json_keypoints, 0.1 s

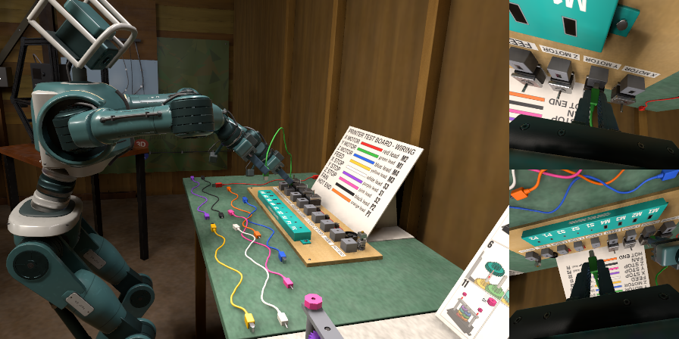R 543 -127 168, 71 -1 -71, 0 100 -1, 13. L 700 72 69, 70 -2 -71, 2 100 -1, 13. Base. Camera 209 -1224 467, 26 93 -25, 97 -26 3
{"right": {"points": [458.2, -125.6, 253.5, 542.9, -143.3, 168.7, 543.0, -110.3, 168.3]}, "left": {"points": [615.3, 74.1, 154.1, 700.2, 88.5, 68.9, 699.5, 55.5, 69.1]}, "base": [0.0, 0.0, 0.000]}

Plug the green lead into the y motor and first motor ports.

{"right": {"points": [458.2, -125.7, 253.4, 542.9, -136.9, 168.6, 543.0, -116.9, 168.4]}, "left": {"points": [615.4, 74.1, 149.2, 700.1, 82.0, 64.0, 699.7, 62.0, 64.1]}, "base": [0.0, -0.1, 0.000]}
